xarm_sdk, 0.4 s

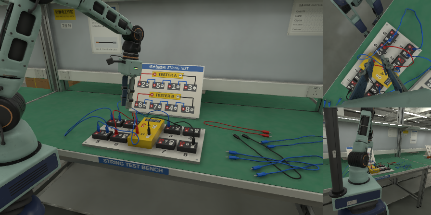R 403 -188 1045, -16 8 -98, 50 87 -1, 28. Base. Camera -314 -648 1357, 86 36 -37, 38 -92 -1
arm.set_servo_cartesian([403.3, -187.6, 1044.8, -179.7, -10.4, 150.0])
arm.set_gripper_position(173)
base.move(0.0, 0.0, 0.0)

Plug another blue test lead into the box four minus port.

arm.set_servo_cartesian([403.6, -188.1, 1044.5, -179.7, -10.4, 150.0])
base.move(1.4, -19.9, 0.0)
